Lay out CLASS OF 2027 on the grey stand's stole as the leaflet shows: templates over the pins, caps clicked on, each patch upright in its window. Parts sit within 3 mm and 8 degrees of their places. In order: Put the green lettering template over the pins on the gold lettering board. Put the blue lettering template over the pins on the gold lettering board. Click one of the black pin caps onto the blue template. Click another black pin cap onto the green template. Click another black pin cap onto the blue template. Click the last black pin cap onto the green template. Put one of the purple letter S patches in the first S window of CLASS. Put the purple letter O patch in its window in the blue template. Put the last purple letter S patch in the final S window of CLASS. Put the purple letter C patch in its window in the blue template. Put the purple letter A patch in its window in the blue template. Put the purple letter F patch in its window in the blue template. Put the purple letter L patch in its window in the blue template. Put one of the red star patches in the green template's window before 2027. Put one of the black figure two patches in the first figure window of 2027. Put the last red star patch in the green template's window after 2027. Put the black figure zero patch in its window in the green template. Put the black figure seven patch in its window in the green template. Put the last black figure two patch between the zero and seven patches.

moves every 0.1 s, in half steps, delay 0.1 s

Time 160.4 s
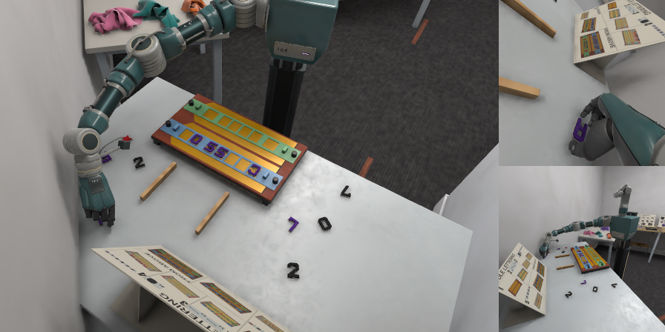C553 R415730371484598490553500415027t515518625i515576625m507543574r490540566l479539560e437666469

Rt500506499i501494499m500500499r500500499l500500499
Rt500510498i501490498m500500497r500500497l500500497
Rt501512498i501488498l501500497
Rm500500497r500500497
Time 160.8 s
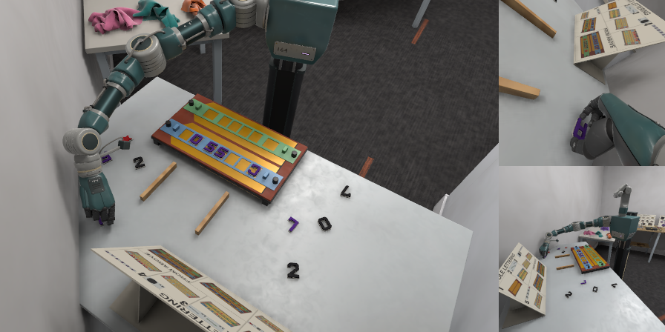C553 R415730371484598490553500415022t515521624i515573625m507543572r491540563l479539557e437666469

Rt501511498m500500497r500500497l501501497
Rm500500497
Rm500500497r500500497l500500498
Rm500500497r499500497l500500498
